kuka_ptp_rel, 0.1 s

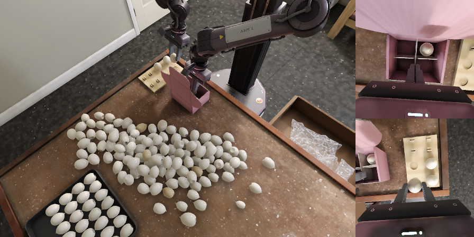R joints 30 46 -72 102 -48 -53 122, 388 -161 860, 26 -2 -97, -9 -100 0, 38. L joints 48 14 -91 69 -51 -42 127, 448 12 816, 21 -1 -98, -6 -100 0, 1. Torso joints 902. Base. Camera 879 381 1590, -31 -37 -88, -67 74 -7

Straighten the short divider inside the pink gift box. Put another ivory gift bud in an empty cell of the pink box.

R: GRIP(32.9)
L: GRIP(14.3)
